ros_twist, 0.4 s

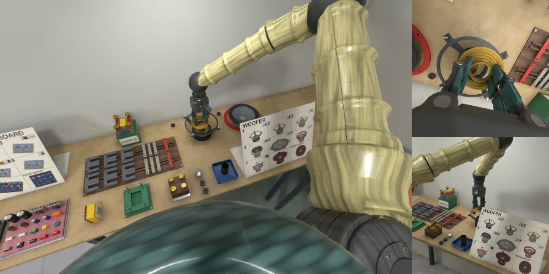R 745 -209 165, 0 0 -100, -2 100 0, 43. Base. Head -19 52. Camera 121 -26 846, 58 -20 -79, -33 -94 0

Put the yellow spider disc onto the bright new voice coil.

twist: {linear: {x: 0.076, y: -0.041, z: -0.008}, angular: {x: 0.00, y: 0.00, z: 0.00}}
gripper: {position: 0.039}
cmd_vel: {linear: {x: 0.000, y: 0.000}, angular: {z: 0.000}}
head: {pan: 0.00, tilt: 0.00}
